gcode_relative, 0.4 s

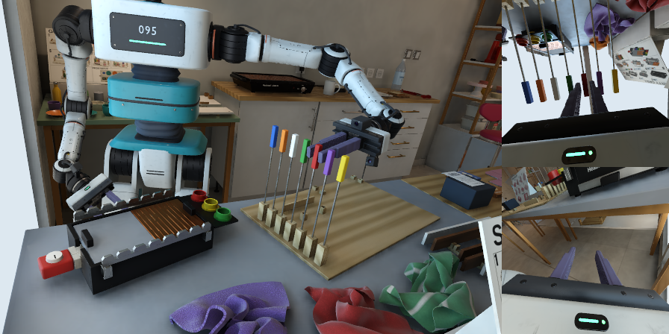R 298 -33 676, 42 82 -39, 71 -56 -43, 50. L 481 441 1012, 56 -81 -18, 82 57 -1, 22. Base. Camera 1137 244 1241, -92 8 -38, 4 99 11

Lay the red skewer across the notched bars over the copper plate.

T2 G91 G1 X0.0 Y0.0 Z0.0 A0.0 B0.0 C0.0 S0.0
